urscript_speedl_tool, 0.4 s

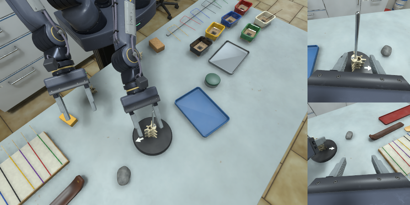R -217 491 248, 30 64 -70, -92 0 -40, 70. L -3 526 209, 33 57 -75, -91 0 -41, 59. Camera 611, 1 87 50, 100 -2 0

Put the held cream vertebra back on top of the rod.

speedl(in_tool([0.000, 0.000, 0.000, 0.00, 0.00, 0.00]), a=5) # right
rq_move(93) # right
speedl(in_tool([-0.003, -0.001, -0.012, 0.00, 0.00, 0.00]), a=5) # left
rq_move(93) # left
